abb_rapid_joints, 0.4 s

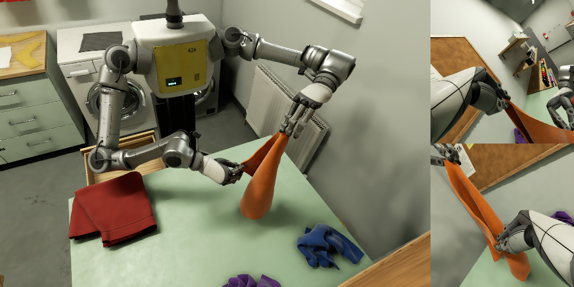R joints 32 29 -39 123 38 -50 80, 579 55 1069, -12 87 -48, 98 16 6, 0, tips 18 47 135, 25 56 136, 6 52 136, -11 51 132. L joints 60 64 -27 114 99 -48 -3, 648 138 1296, 25 -49 -83, -38 74 -55, 0, tips 17 -42 135, 27 -55 136, 8 -54 136, -11 -51 132. Torso joints 779. Base. Camera 978 -244 1748, -59 29 -75, 39 92 5
T_ROB_R: MoveAbsJ [31.8,28.8,-38.9,122.8,38.1,-50.3,80.2], vmax, fine, tool0;
T_ROB_R: g_MoveTo 0.0;
T_ROB_R: Set_thumb [17.9,47.2,135.0];
T_ROB_R: Set_index [25.5,55.7,136.2];
T_ROB_R: Set_middle [6.4,52.5,136.2];
T_ROB_R: Set_ring [-11.1,51.4,131.8];
T_ROB_L: MoveAbsJ [59.5,64.3,-27.2,114.2,99.1,-48.2,-2.9], vmax, fine, tool0;
T_ROB_L: g_MoveTo 0.0;
T_ROB_L: Set_thumb [17.2,-42.5,134.6];
T_ROB_L: Set_index [27.1,-55.2,136.1];
T_ROB_L: Set_middle [7.5,-54.1,135.9];
T_ROB_L: Set_ring [-11.2,-51.3,131.7];
Set_torso [779.1];
Set_base [0.0,0.0,0.0];

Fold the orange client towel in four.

T_ROB_R: MoveAbsJ [35.7,36.2,-37.4,127.1,39.4,-55.1,78.4], vmax, fine, tool0;
T_ROB_R: g_MoveTo 0.5;
T_ROB_R: Set_thumb [24.0,91.2,109.4];
T_ROB_R: Set_index [19.1,29.9,123.2];
T_ROB_R: Set_middle [5.3,38.4,128.1];
T_ROB_R: Set_ring [-11.1,51.8,131.7];
T_ROB_L: MoveAbsJ [57.5,68.4,-30.3,122.1,81.4,-44.7,17.5], vmax, fine, tool0;
T_ROB_L: Set_thumb [23.2,-85.5,109.6];
T_ROB_L: Set_index [17.9,-28.6,122.1];
T_ROB_L: Set_middle [4.8,-39.9,127.7];
T_ROB_L: Set_ring [-11.2,-51.2,131.7];
Set_base [0.2,0.1,0.0];
